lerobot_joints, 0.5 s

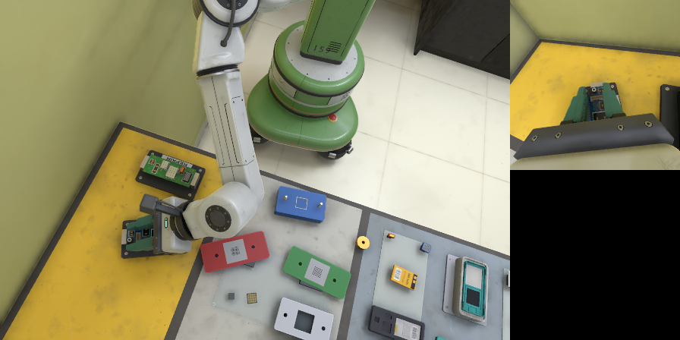R joints 60 91 -124 88 40 -77 -56, 896 -398 907, 22 -75 -63, -96 -28 -1, 30. Torso joints 406. Base. Camera 1005 -219 1591, -40 3 -92, -17 98 11
{"j1.pos": 59.7, "j2.pos": 90.6, "j3.pos": -124.0, "j4.pos": 88.5, "j5.pos": 40.2, "j6.pos": -77.4, "j7.pos": -55.9, "grip.pos": 32, "t1.pos": 405.7, "forward.pos": 0.0, "left.pos": 0.0, "turn_left.pos": 0.0}

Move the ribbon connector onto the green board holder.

{"j1.pos": 59.7, "j2.pos": 90.7, "j3.pos": -123.8, "j4.pos": 88.4, "j5.pos": 40.8, "j6.pos": -77.3, "j7.pos": -56.4, "grip.pos": 0, "t1.pos": 405.7, "forward.pos": 0.0, "left.pos": 0.1, "turn_left.pos": 0.0}
